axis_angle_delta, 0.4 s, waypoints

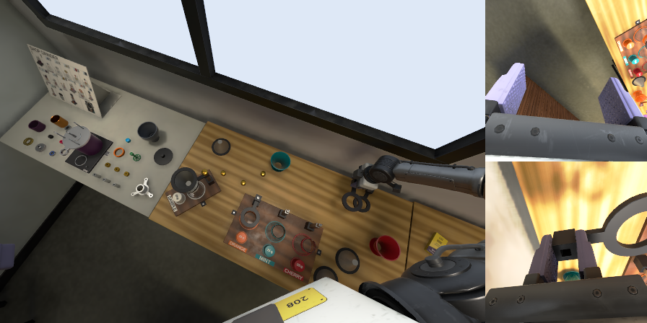R 241 -551 181, 0 -1 -100, -77 63 0, 25. L 313 410 622, 0 0 -100, 0 -100 0, 94. Base. Head -20 69. Camera 213 -19 962, 34 -12 -93, -34 -94 0

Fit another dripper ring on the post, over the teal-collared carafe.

right position: -0.5 15.8 4.8; rotation: 0.00 -0.13 -0.99 2.8; gripper: 0.0
left position: 0.0 0.0 0.0
base: 0.0 0.0 0.0
head: 0.1 0.0
